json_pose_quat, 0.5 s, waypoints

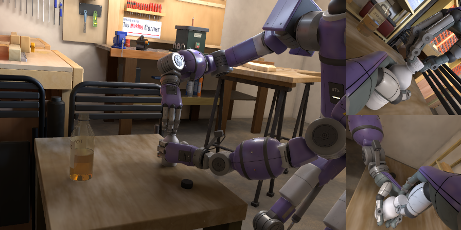R 466 -240 128, 0 0 -100, 33 94 0, 19, tips 14 29 125, 21 64 126, 4 62 126, -12 56 122. L 460 -271 64, -9 -99 -11, -100 9 -1, 13, tips 15 -30 124, 20 -63 124, 5 -53 124, -12 -60 121. Camera 924 650 410, -44 -87 -23, -90 43 11
{"right": {"position": [0.466, -0.240, 0.128], "rotation": [0.000, 0.168, 0.986, 0.001], "gripper": 0.019, "thumb": [0.014, 0.029, 0.125], "index": [0.021, 0.064, 0.126], "middle": [0.004, 0.062, 0.126], "ring": [-0.012, 0.056, 0.122]}, "left": {"position": [0.460, -0.271, 0.064], "rotation": [0.491, 0.500, -0.552, 0.452], "gripper": 0.013, "thumb": [0.015, -0.030, 0.124], "index": [0.020, -0.063, 0.124], "middle": [0.005, -0.053, 0.124], "ring": [-0.012, -0.060, 0.121]}}

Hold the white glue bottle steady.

{"right": {"position": [0.466, -0.241, 0.127], "rotation": [-0.001, 0.554, 0.833, 0.000], "gripper": 0.005, "thumb": [0.018, 0.049, 0.119], "index": [0.020, 0.050, 0.121], "middle": [0.004, 0.056, 0.123]}, "left": {"gripper": 0.000, "thumb": [0.015, -0.044, 0.120], "index": [0.020, -0.055, 0.122], "middle": [0.004, -0.049, 0.123], "ring": [-0.013, -0.057, 0.120]}}
